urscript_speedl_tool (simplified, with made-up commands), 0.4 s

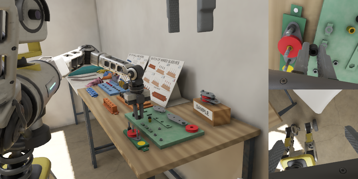R 89 -2 364, 0 100 0, 18 0 -98, 110. L -11 385 900, 0 100 1, 92 0 40, 16. Base. Camera 1308, -2 27 96, 100 9 0

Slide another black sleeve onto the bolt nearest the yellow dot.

right: speedl(in_tool([0.000, 0.000, 0.000, 0.00, 0.00, 0.00]), a=5)
right: rq_move(0)
left: speedl(in_tool([-0.157, -0.095, -0.015, 0.00, 0.00, 0.00]), a=5)
left: rq_move(255)
set_base([0.000, 0.000, 0.000])
